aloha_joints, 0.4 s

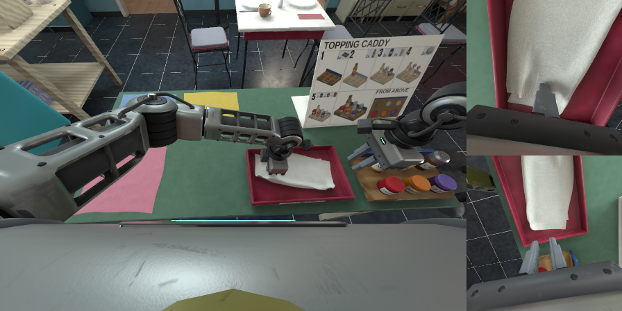R joints 42 90 -61 128 -98 73 -54, 293 -345 137, -1 7 -100, 100 4 0, 20. L joints 63 -10 -100 75 -115 79 -2, 325 -129 22, 0 0 -100, -100 3 0, 0. Torso joints 477. Base. Head 0 62. Camera 104 0 531, 47 0 -88, 0 -100 0
[1.095, -0.172, -1.750, 1.311, -2.010, 1.374, -0.027, 0.00, 0.735, 1.574, -1.072, 2.230, -1.718, 1.266, -0.946, 0.18, 0.477, 0.000, 0.000, 0.000, 0.000, 1.081]

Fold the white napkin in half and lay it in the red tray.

[1.083, -0.169, -1.758, 1.323, -2.023, 1.371, 0.014, 0.00, 0.735, 1.573, -1.072, 2.229, -1.717, 1.266, -0.947, 0.18, 0.477, 0.000, 0.000, 0.000, 0.000, 1.081]
